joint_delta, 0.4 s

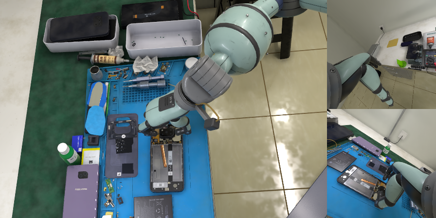R joints -21 68 29 113 44 -81 59, 431 -574 37, 3 6 -100, 68 -74 -3, 23, tips 16 20 107, 16 74 108, 6 43 72, -10 40 64. L joints 95 9 -66 79 55 -99 59, 626 -14 275, 0 0 -100, -100 0 0, 96, tips 15 12 123, 21 -106 124, 4 -106 125, -13 -107 122. Torso joints 260. Camera 644 -278 852, -28 -38 -88, -68 73 -10

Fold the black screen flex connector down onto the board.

R545557412511492490559500t501500500i500499500m500500502r500500502
